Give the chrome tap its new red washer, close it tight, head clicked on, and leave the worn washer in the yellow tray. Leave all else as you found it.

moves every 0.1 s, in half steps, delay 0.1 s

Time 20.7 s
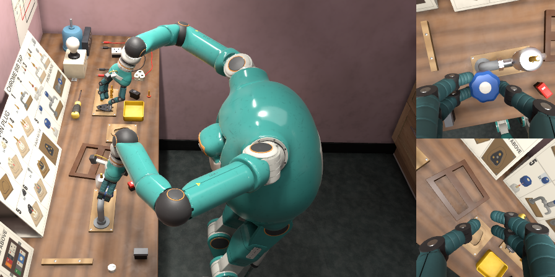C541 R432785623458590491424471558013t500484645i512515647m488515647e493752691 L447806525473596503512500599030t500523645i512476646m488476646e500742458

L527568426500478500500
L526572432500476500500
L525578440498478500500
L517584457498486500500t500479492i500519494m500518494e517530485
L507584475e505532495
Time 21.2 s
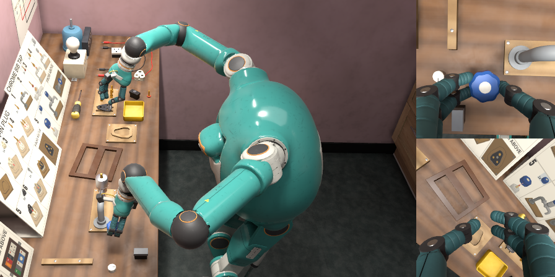C541 R432785623458590491424471558013t500484645i512515647m488515647e493752691 L453827508473596498493500600031t500524645i512475646m488476646e510750450

L504570491
L502550498
L500532500
L500522500
L500510500
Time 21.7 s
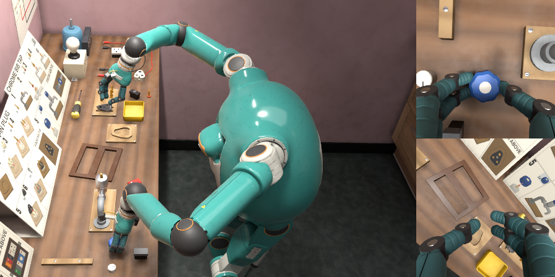C541 R432785623458590491424471558013t500484645i512515647m488515647e493752691 L454840507473596498493500600031t500524645i512475646m488476646e509756450

hold
hold
L500502500t500483494i500515495m500514496
Lt500494498i500505499m500505499
Lt500501500i500499500m500499500
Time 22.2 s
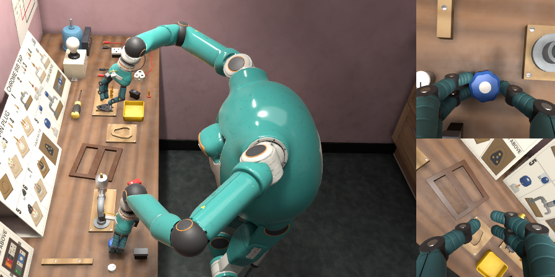C541 R432785623458590491424471558013t500484645i512515647m488515647e493752691 L454840507473596498493500600033t500526645i512475646m488476646e509757450

Lt500501500i500498500m500498500
Lt500502500i500497500m500497500
Lt500502500i500496500m500496500
Lt500508500i500492500m500490501
Lt500509500m500489501
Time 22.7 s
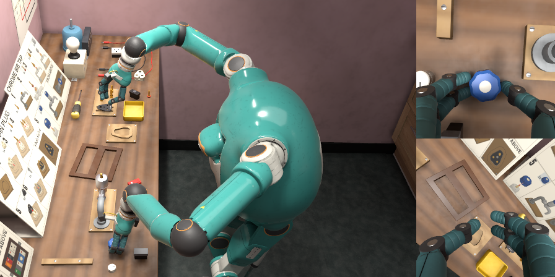C541 R432785623458590491424471558013t500484645i512515647m488515647e493752691 L454840507473596498493500600042t500530645i512470647m488473646e509757450

Lt500506500i500496500m500488501
Lt500502500m500489501
L500500498
L500486498m500493501
L500466500
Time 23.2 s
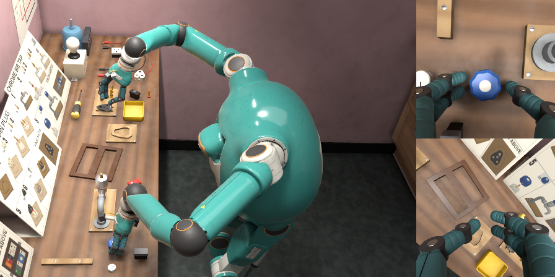C541 R432785623458590491424471558013t500484645i512515647m488515647e493752691 L454839506473596498493501600056t500536645i512466647m488460647e509756450

L498438502m500503500
L500416502m500506500
L500402500
L499400504e511444496
L497402516
